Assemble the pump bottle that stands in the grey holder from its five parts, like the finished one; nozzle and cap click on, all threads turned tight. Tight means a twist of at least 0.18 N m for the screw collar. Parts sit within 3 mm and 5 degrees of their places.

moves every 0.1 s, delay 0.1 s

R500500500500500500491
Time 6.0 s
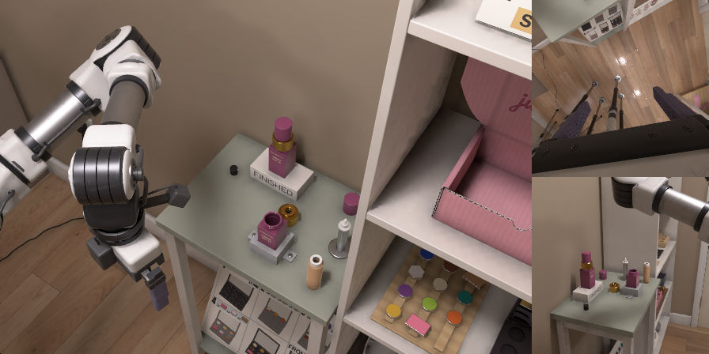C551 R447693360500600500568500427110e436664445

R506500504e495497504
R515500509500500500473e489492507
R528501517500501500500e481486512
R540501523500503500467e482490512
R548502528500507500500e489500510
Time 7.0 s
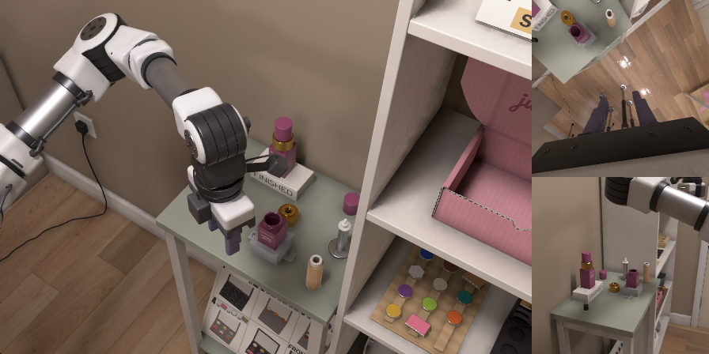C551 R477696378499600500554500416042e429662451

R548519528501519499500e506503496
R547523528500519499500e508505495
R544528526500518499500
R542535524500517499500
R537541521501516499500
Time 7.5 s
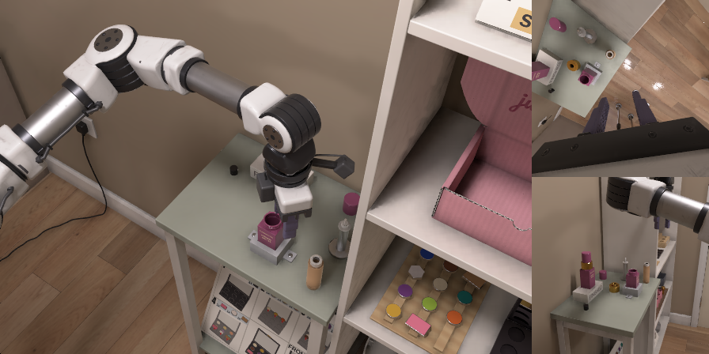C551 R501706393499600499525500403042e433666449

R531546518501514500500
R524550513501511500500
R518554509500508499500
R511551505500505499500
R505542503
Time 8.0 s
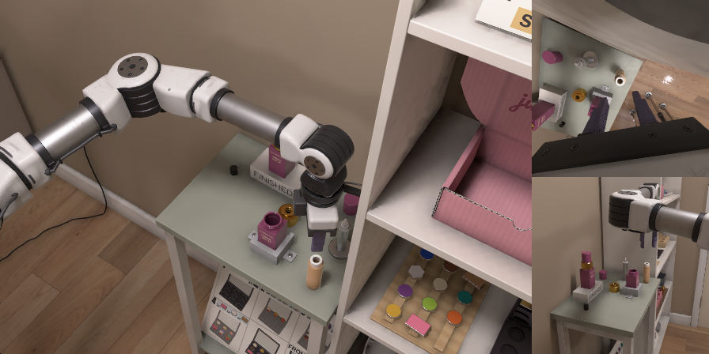C551 R517732402499600500502500400042e439680447

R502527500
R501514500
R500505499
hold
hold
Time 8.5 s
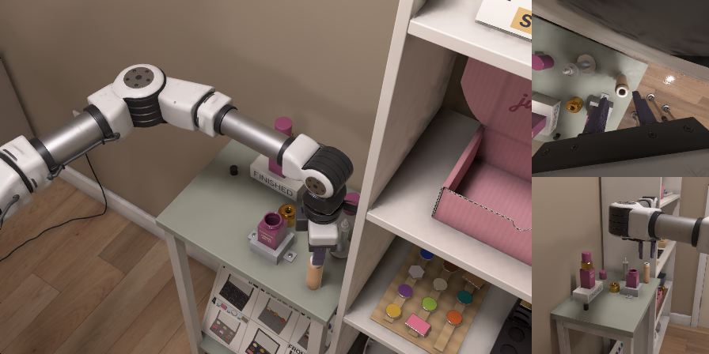C551 R518742402500600500501500400042e439686447

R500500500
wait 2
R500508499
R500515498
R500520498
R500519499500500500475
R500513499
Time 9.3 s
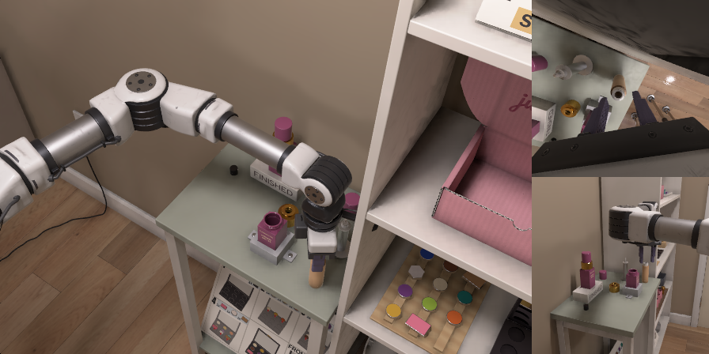C551 R518748402500600500502500400042e439688447

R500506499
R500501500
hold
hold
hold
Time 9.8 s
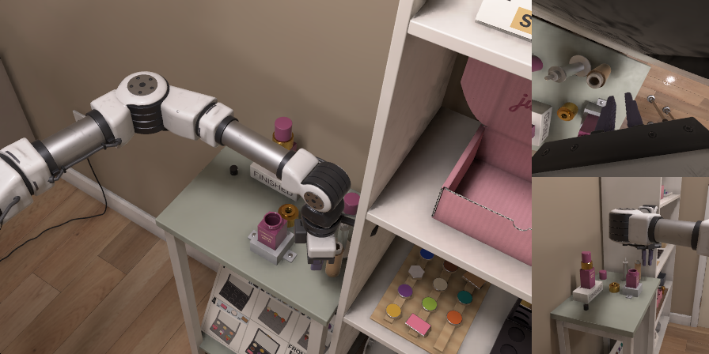C551 R518751402500600500502500400017e440690447

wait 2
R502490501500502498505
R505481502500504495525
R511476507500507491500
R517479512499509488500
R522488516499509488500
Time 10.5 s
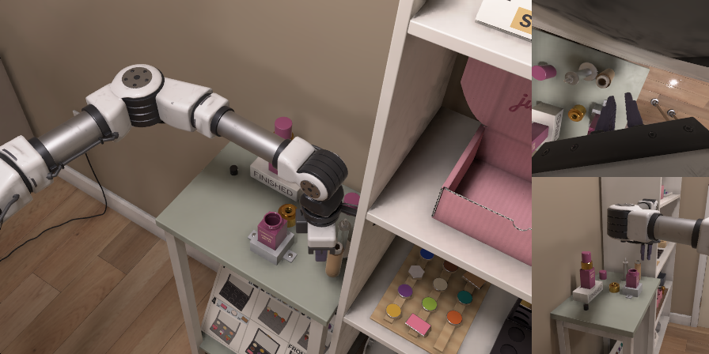C551 R521743404509600500494500400023e438687449

R522495516499507491500
R516500511
R508500505500501498500
hold
R500500501
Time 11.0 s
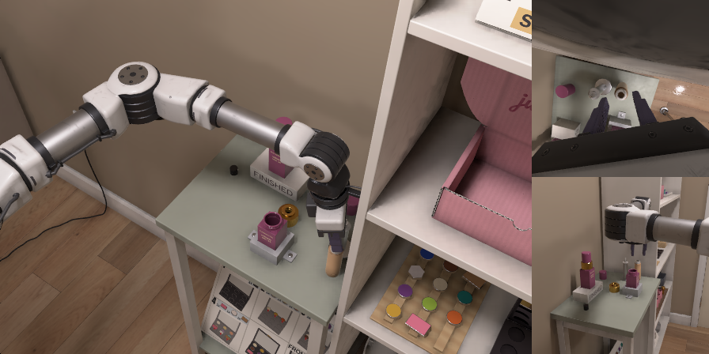C551 R529741409520598497486500401042e436687450

hold
hold
hold
R500508500
R499517500
R499522500
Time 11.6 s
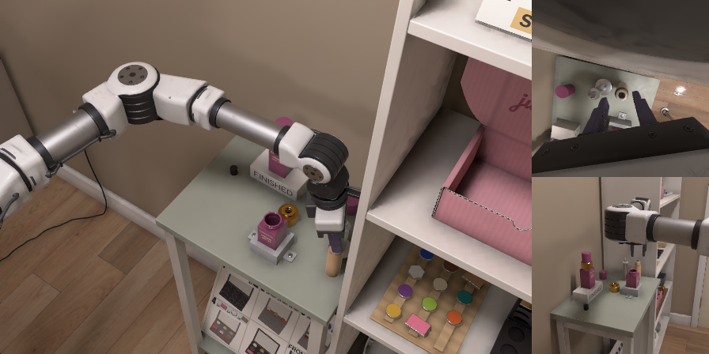C551 R529743409520598498486500401042e436688451

R500520500500500500475
R500513500
R500506500
R500501500
hold
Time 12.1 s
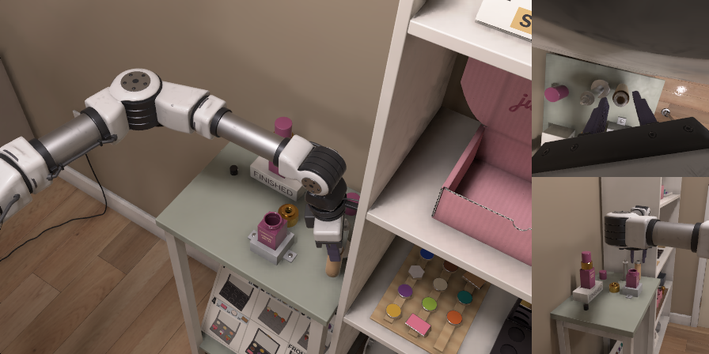C551 R529750409520598498487500401038e436692451

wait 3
R500500500500500500494
hold
hold
R500489500
R500476500
R498461502500498500500e497485502
